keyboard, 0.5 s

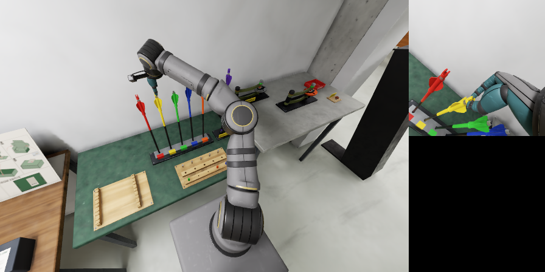R -207 376 568, -2 100 2, -38 -2 92, 2, tips 13 27 105, 13 47 106, 5 37 60. Base. Camera 825, 0 76 65, 100 0 0

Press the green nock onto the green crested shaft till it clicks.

> a2 f1 w5
